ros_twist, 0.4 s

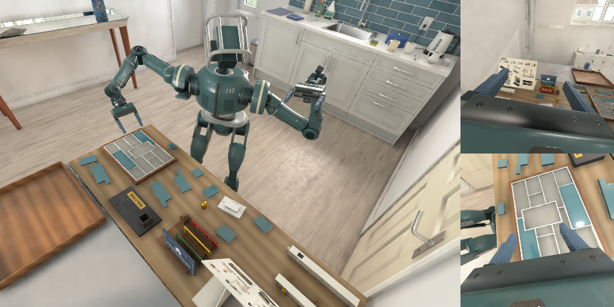R 309 -403 110, 36 57 -73, 85 -53 1, 86. L 323 380 455, 95 -32 -7, -32 -93 -18, 110. Base. Camera 1170 239 936, -71 -9 -70, -22 97 9

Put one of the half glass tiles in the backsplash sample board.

right_twist: {linear: {x: 0.210, y: -0.168, z: 0.004}, angular: {x: 0.01, y: 0.01, z: -0.24}}
right_gripper: {position: 0.089}
left_twist: {linear: {x: 0.000, y: 0.000, z: 0.000}, angular: {x: 0.00, y: 0.00, z: 0.00}}
left_gripper: {position: 0.110}
cmd_vel: {linear: {x: 0.000, y: 0.000}, angular: {z: 0.000}}
